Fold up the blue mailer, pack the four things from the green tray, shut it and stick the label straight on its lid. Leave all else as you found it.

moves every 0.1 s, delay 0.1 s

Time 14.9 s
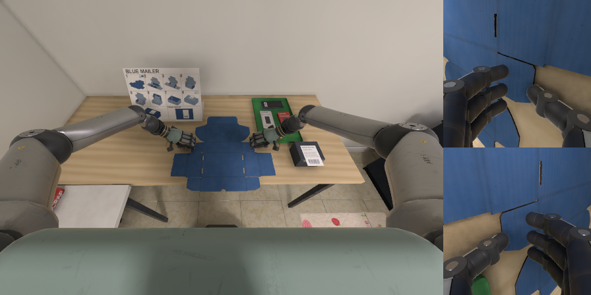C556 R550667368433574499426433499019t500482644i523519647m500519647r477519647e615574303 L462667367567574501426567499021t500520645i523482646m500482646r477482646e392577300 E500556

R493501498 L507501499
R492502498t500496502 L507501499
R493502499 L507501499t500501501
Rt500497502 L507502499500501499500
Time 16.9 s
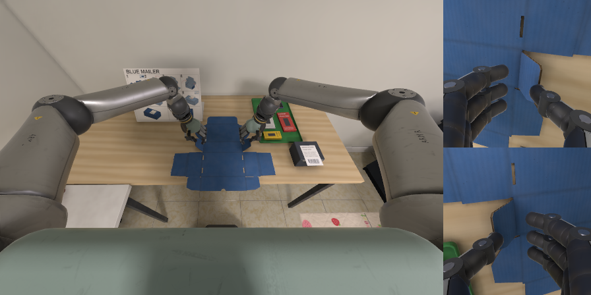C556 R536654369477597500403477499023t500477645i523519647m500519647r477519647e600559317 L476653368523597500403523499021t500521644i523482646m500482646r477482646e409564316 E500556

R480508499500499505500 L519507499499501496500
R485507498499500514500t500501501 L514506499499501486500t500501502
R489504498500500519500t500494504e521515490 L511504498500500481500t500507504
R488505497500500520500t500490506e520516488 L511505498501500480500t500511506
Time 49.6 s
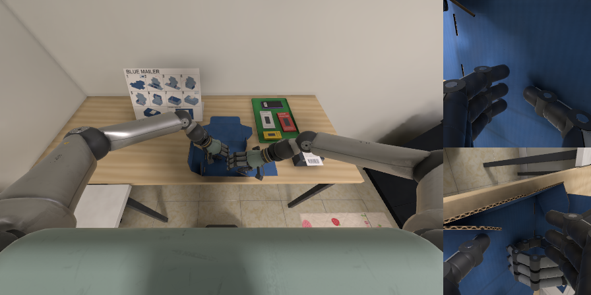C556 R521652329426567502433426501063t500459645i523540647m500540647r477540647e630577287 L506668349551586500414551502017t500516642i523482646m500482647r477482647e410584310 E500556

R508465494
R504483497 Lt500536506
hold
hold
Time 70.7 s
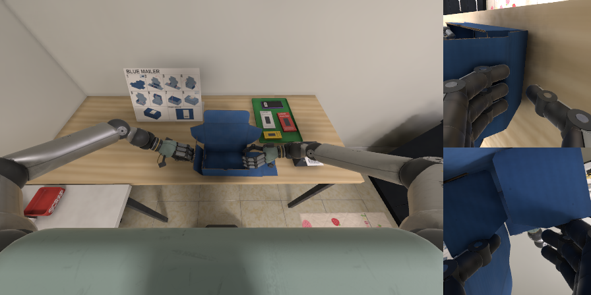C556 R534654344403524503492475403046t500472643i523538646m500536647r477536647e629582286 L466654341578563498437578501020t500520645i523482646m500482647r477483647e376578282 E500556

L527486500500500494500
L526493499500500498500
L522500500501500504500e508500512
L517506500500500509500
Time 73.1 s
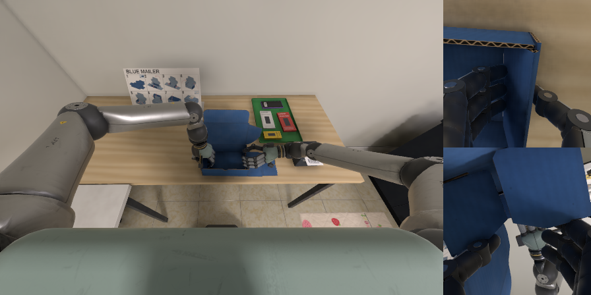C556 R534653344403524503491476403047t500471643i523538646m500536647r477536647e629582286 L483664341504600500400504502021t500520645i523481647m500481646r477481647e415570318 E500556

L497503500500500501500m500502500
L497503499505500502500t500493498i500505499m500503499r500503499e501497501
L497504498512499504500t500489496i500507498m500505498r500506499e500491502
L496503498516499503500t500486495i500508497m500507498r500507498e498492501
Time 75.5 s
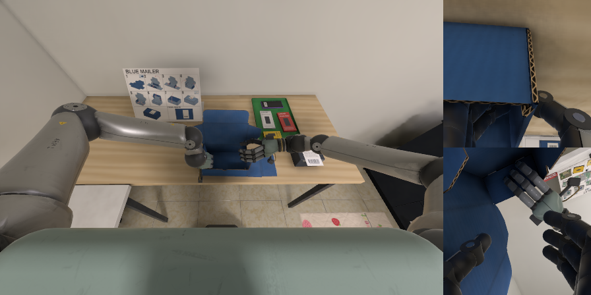C556 R527640344404526505485463408057t500462645i523536647m500536647r477536647e633576282 L481665340500591540400500501009t500513643i523485646m500486645r477487645e412570316 E500556

R463501506471513496500t500512500i500488500m500488500r500488500 Lt500478489i500515495r500511496
R464501506471513496500t500512500i500488500m500488500r500488500e484508517 Li500515494m500513495
R465501506471512496500t500504499i500498500m500498500r500498500e482506520 Lr500512495
R465500506471512496500t500513496i500494498m500493498r500493498
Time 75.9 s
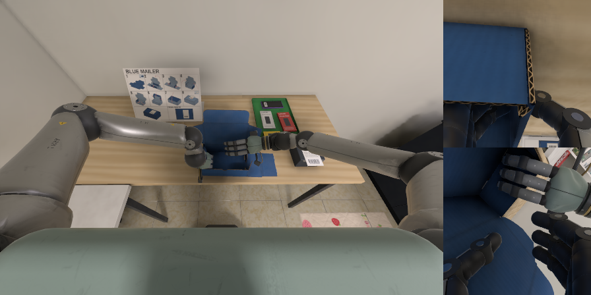C556 R514641347406534510469433433034t500473645i523525647m500525647r477525647e627581287 L481665340501591540400500501007t500512643i523486646m500487645r477488645e413570315 E500556

R465501506472512496500t500502500i500498500m500498500r500498500
R464500506473512496500t500502500i500499500m500499500r500499500
R465502506476511496500t500510497i500494499m500494499r500494499
R464504504485507497500t500499501i500500501m500499500r500499500
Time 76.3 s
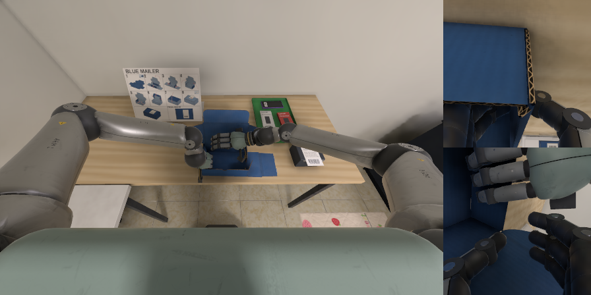C556 R496641350411544509455413479025t500479644i523521646m500521646r477521646e618584296 L481665340501591540400500501007t500512643i523486646m500487645r477488645e413570315 E500556

R463505501t500501500i500499500m500499500r500499500
R462505500t500508498i500495499m500495499r500495499
R465506499t500498501i500499500m500500501r500500501e471508514
R480510499m500501501r500501501e481505508
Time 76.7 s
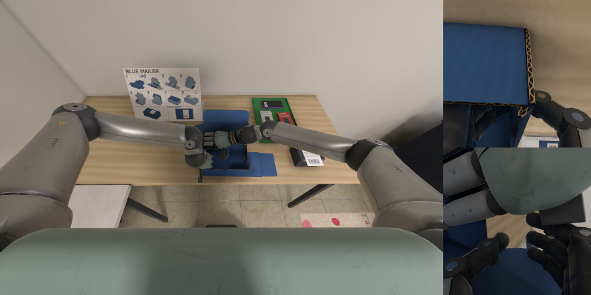C556 R480644351412546509453413488015t500484643i523517646m500517646r477517646e605589303 L481665340501591540400500501007t500512643i523486646m500487645r477488645e413570315 E500556

R495513500i500502501
R503515499
R504515499
R502514498t500494502
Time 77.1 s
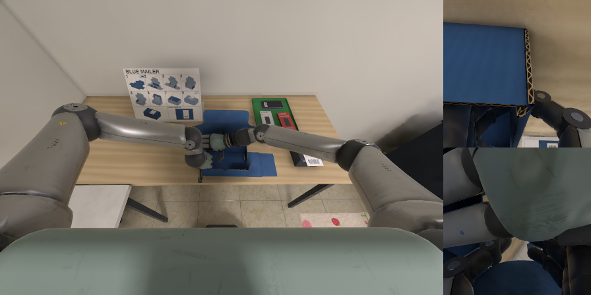C556 R477648352412546509453413488016t500485643i523518646m500519647r477519647e601591305 L481666340500591540400500501006t500511643i523487646m500488645r477488645e413570315 E500556

R501511498t500489504
Rt500485505 Lt500481490
Rt500482506
Rt500479506 L500500500
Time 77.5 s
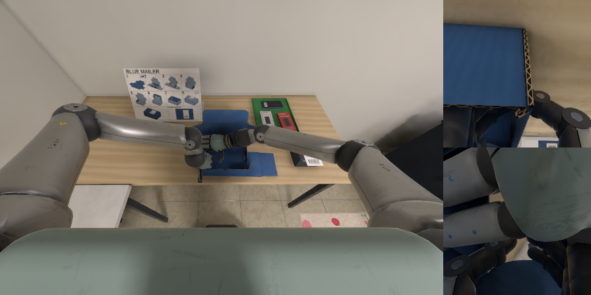C556 R477650352412546509453413488010t500490641i523518646m500519647r477519647e600592305 L481666340500591541400500501004t500510642i523489645m500489645r477489645e413570316 E500556

Rt500477506
Rt500476506
Rt500475505
Rt500474505
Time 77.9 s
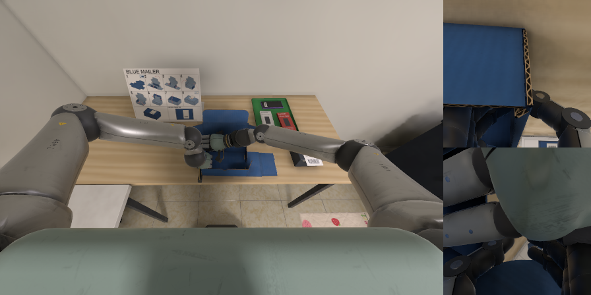C556 R477649352412546509453413487014t500487643i523518646m500519647r477519647e600591305 L481666341500591540400500502004t500510642i523489645m500489645r477489645e412570316 E500556

Rt500473504
Rt500472504 Lt500482491m500512494
Rt500471504
Rt500471504 Lt500483492
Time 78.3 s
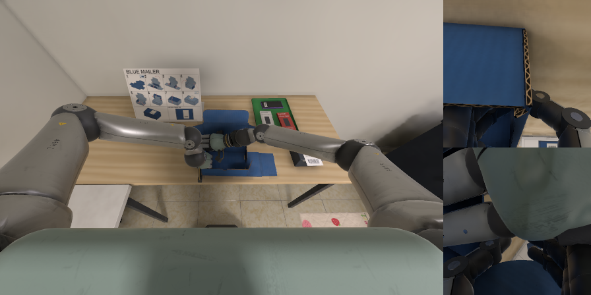C556 R477648352412546509453413487017t500484644i523518646m500519647r477519647e600591305 L481666341500591540400500501004t500510642i523489645m500489645r477489645e412570316 E500556

Rt500471504 Lt500492497i500506498m500506498r500505498
Rt500471504 L499500500t500501500i500500501m500500501r500500501
R503515499t500470503 Li500499500m500499500r500499500
R503516499
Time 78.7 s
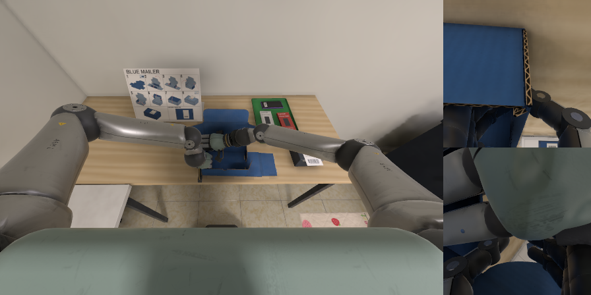C556 R477648352412546509453413487019t500482644i523518646m500519647r477519647e600591306 L481666341501591540400500502006t500511643i523487646m500488646r477488646e412570316 E500556

Rt500471503 Lt500501500i500499499m500499499r500499499
R504516499t500471503
hold
R504517499t500471503
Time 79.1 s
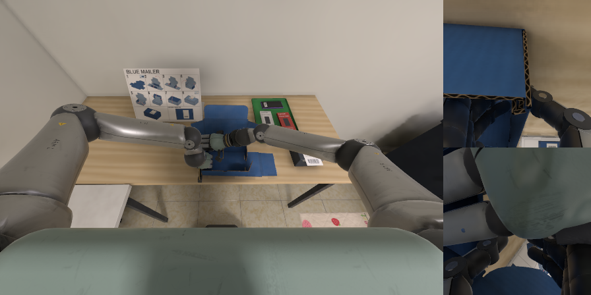C556 R477648352412546509453413487021t500480645i523518646m500519647r477519647e600591306 L481666341501591540400500502009t500513643i523486646m500486645r477486645e412570316 E500556

Rt500470503
R505518499
hold
R506519499t500470502
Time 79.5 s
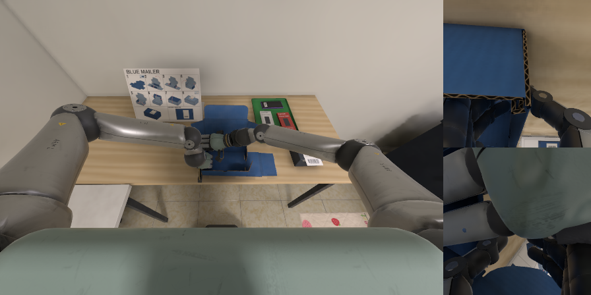C556 R477648352412546509453413487021t500480645i523518646m500519647r477519647e600591306 L481666341501591541400500501009t500513643i523486646m500486645r477486645e412570316 E500556

R506520499
R506521499
R506521499t500469502
Rt500468503
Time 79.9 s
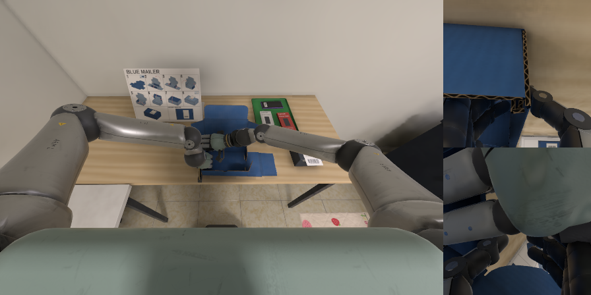C556 R477648353412546510453413487020t500481644i523518646m500519647r477519647e600591306 L481666341501591541400500501009t500513643i523486646m500486645r477486645e412570316 E500556

hold
Rt500467503
Lt500502501i500498501m500497501r500497501
R505513498t500466503 Lt500501502i500502501m500501501r500501501
R505503498 Lt500500502i500503501m500502501r500502501
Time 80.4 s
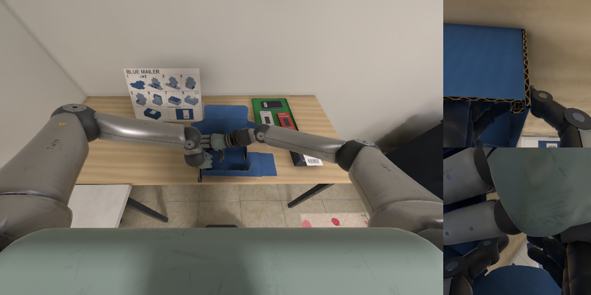C556 R478649353412546510453413487019t500482644i523518646m500519647r477519647e600591306 L481666341500591541400500501010t500513643i523486646m500486645r477486645e412570316 E500556

R513495497498500499500t500467503 Lt500499502i500504501
R527490495498500498500 Lt500497501i500500499m500499500r500499500
R543490492498501497500t500479501 L496499499t500496500i500500499m500499500r500499500
R554492490497501495500t500486500 L489499498t500495500
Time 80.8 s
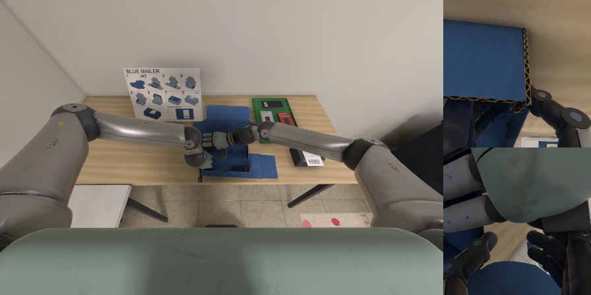C556 R482644351413548509451413488035t500466647i523518646m500519647r477519647e606588303 L481666340501592540400500502010t500513645i523486647m500485647r477484647e413570315 E500556

R555490490497500495500t500513499e536476483 L485498497t500499500
R555490489497500494500t500524498 L482499498t500495497i500504499m500504499r500505498
R540493492t500524497 L486500499t500490495i500507498m500507498r500508497
R517496496t500516497 Lt500486493i500508497m500508497r500510497
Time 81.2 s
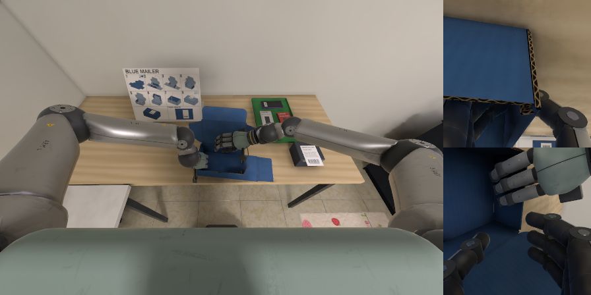C556 R506641347417555508444417493038t500463648i523519646m500519647r477519647e622579295 L475665340500591540400500501008t500511645i523486646m500485647r477484647e406569312 E500556

R503499499500499499500t500509498 L498500499
hold
Li500506498
hold
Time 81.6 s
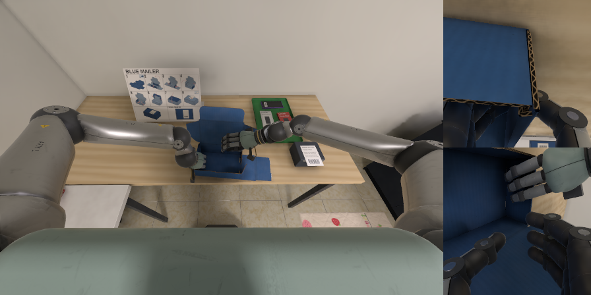C556 R510640346418557507443418493023t500478645i523519646m500519647r477519647e624577293 L473665340501591540400500502005t500510644i523488646m500487646r477486646e404569312 E500556

R500499498 L500499498
R501499497 L500499497
L500499498
hold
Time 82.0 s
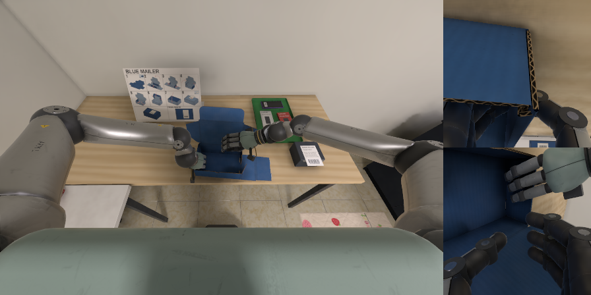C556 R511640346418557507443418493022t500479645i523519646m500519647r477519647e624577293 L473665339501591540400500502005t500510644i523488646m500487646r477486646e404569312 E500556

R499499499 L500499499
hold
R503499498 Lt500490496i500505499m500505499r500506498
R523496495499500498500 Lt500497499i500502500m500502500r500502500
R545493492498501495500 L500496497t500501500i500499500m500499500r500499500
R556494491497501494500 L501476489e500486504
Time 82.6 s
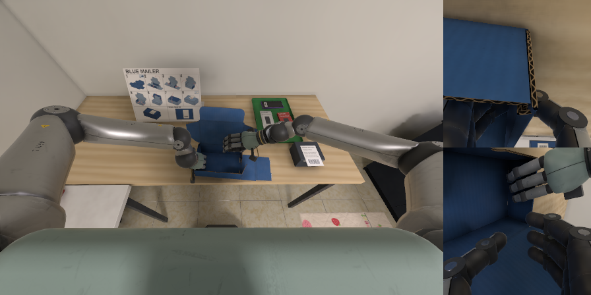C556 R512640345418557507443418493022t500479645i523519646m500519647r477519647e627576290 L473665339501591540400500502005t500510644i523488646m500487646r477486647e405569312 E500556

R557498490497500494500 L504457482500500499500t500501499i500499499m500499499e503465510
R554507493497500494500 L510457486495501496500i500499500m500499500r500499500e501464506
R552517496497500493500 L517468495489501493500t500503500i500497500m500497500r500497500e494476501
R549524499497500493500 L525483507484502488500t500508500i500494500m500494500r500494500e491490496
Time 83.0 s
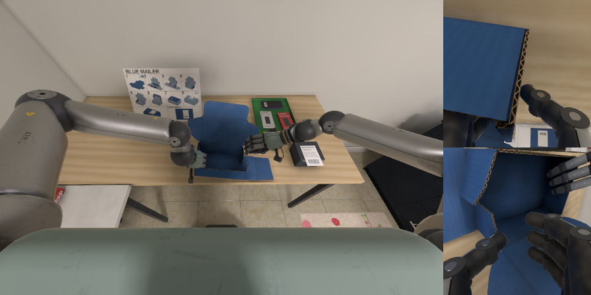C556 R539639342424565505435424497022t500479645i523519646m500519647r477519647e636568280 L475652334504592538400503503009t500512644i523486646m500485646r477484647e404558314 E500556

R548527500497500494500 L533493517480504484500t500509500i500494500e494505496
R548528499498500494500 L536497522478504482500t500507500i500496500r500497500e501515499
R544526498498501494500 L534498520479504483500i500499501m500499501r500501500
R528516498 L521498512487503489500m500501501
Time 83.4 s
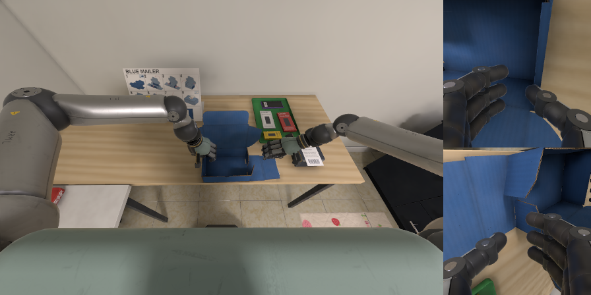C556 R561651341430572503428430500022t500479645i523519646m500519647r477519647e639566276 L489647340525596511403524503022t500519644i523481646m500480646r477479647e403558313 E500556

R509505498499500498500 L507498503496501495500
R499499498 Lm500501500
hold
hold
